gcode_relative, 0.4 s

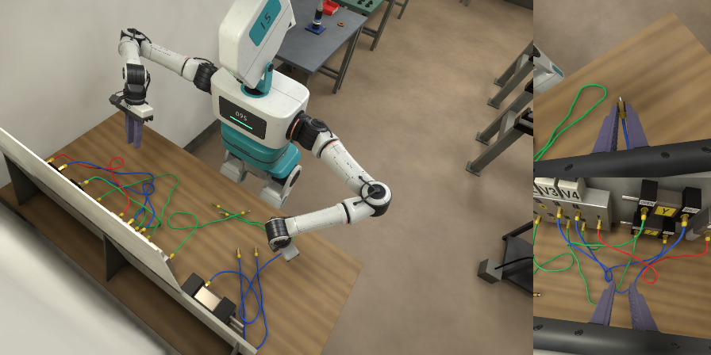R 401 -299 240, 35 0 -94, 0 -100 0, 26. L 342 366 69, -28 14 -95, 43 90 0, 15. Base. Camera 767 444 1095, -51 -26 -82, -56 83 9

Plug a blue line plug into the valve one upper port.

T2 G91 G1 X20.1 Y-39.9 Z31.1 A0.0 B0.0 C23.8 S0.0
